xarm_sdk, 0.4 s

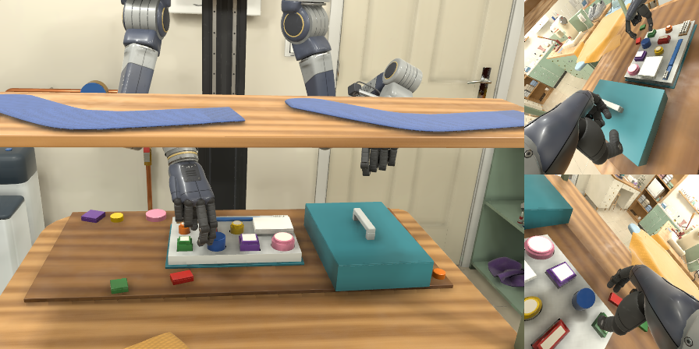R 582 -72 82, 1 -1 -100, 95 32 1, 53, tips 15 12 125, 24 80 125, 6 80 125, -10 41 62, -22 40 55. L 455 310 151, 0 0 -100, -82 58 0, 11, tips 18 -28 107, 17 -66 108, 6 -44 74, -10 -40 66, -21 -39 60. Base. Camera 1468 -67 541, -93 12 -35, 11 99 4
right.set_servo_cartesian([581.8, -72.2, 81.7, 179.6, 0.5, 108.5])
right.set_gripper_position(466)
right.move_thumb(15.2, 12.4, 124.6)
right.move_index(24.0, 80.3, 125.5)
right.move_middle(6.1, 79.8, 125.1)
right.move_ring(-9.9, 40.8, 62.0)
right.move_little(-22.3, 40.4, 55.0)
left.set_servo_cartesian([454.6, 310.0, 151.1, 180.0, 0.0, -125.1])
left.set_gripper_position(100)
left.move_thumb(17.7, -28.3, 106.6)
left.move_index(17.4, -65.8, 107.7)
left.move_middle(6.4, -43.6, 74.1)
left.move_ring(-9.7, -40.3, 66.1)
left.move_little(-21.0, -38.8, 59.8)
base.move(0.0, 0.0, 0.0)

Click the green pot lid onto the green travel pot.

right.set_servo_cartesian([627.3, -154.1, 83.4, 179.8, 0.5, 105.2])
right.set_gripper_position(463)
right.move_thumb(15.2, 13.0, 124.5)
right.move_index(24.0, 80.6, 125.5)
right.move_ring(-10.2, 41.1, 64.6)
right.move_little(-21.4, 38.7, 58.0)
left.set_servo_cartesian([454.8, 309.4, 151.2, 179.9, 0.0, -125.1])
left.set_gripper_position(104)
left.move_thumb(17.8, -28.3, 106.6)
left.move_index(17.2, -65.4, 107.6)
left.move_middle(6.4, -43.8, 74.1)
left.move_ring(-9.8, -40.5, 65.4)
left.move_little(-20.7, -38.7, 59.7)
base.move(0.1, 0.1, 0.0)
